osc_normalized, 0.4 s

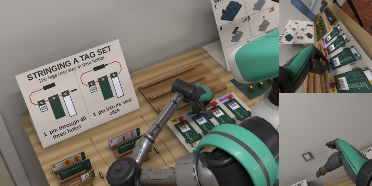R 457 -237 1324, 80 49 -34, 59 -75 31, 96, tips 15 -12 123, 21 106 124, 4 106 125, -13 107 122, -28 104 102. L 375 -81 902, 28 -4 -96, 13 99 0, 2, tips 14 -36 124, 16 -60 125, 6 -45 63, -10 -43 56, -22 -42 51. Camera -266 766 1995, 54 -49 -69, -71 -70 -7

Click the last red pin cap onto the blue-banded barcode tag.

[0.000, 0.000, 0.000, 0.000, 0.000, 0.000, -1.00, 0.000, 0.000, 0.000, 0.000, 0.000, 0.000, 0.000, 0.000, 0.000, 0.000, 0.000, 0.000, 0.000, 0.000, 0.000, 0.000, 0.000, 0.000, 0.000, 0.000, 0.000, 0.90, -0.019, 0.113, 0.034, -0.019, -0.112, 0.035, 0.000, 0.000, 0.000, 0.000, 0.000, 0.000, 0.000, 0.000, 0.000]
